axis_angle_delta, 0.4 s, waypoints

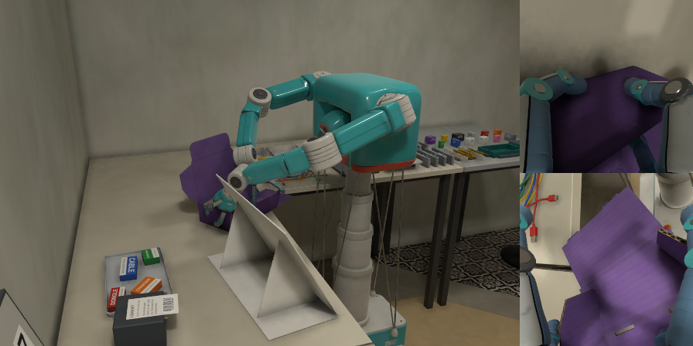R 367 -71 882, -48 -41 -78, 61 48 -63, 126, tips 0 -82 118, 82 0 117, 0 92 112, -82 0 117. L 592 70 856, 30 -51 -81, 92 -7 38, 55, tips 0 31 121, 33 0 121, 0 -38 122, -27 0 121. Base. Camera 888 1508 1538, -28 -90 -34, -95 31 -1

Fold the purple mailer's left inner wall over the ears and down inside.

right position: 0.0 0.0 -1.0; rotation: -0.86 0.28 -0.43 0.5; thumb: 0.0 0.0 0.0; index: 0.0 0.0 0.0; middle: 0.0 0.2 -0.8; ring: 0.0 0.0 0.0
left position: -0.3 -0.2 -0.2; rotation: -0.71 0.65 0.27 1.6; gripper: 4.0; thumb: 0.0 -3.2 -1.7; index: -3.2 1.0 -1.2; middle: -0.3 3.4 -1.7; ring: 3.7 0.8 -2.4
base: 0.0 0.0 0.0
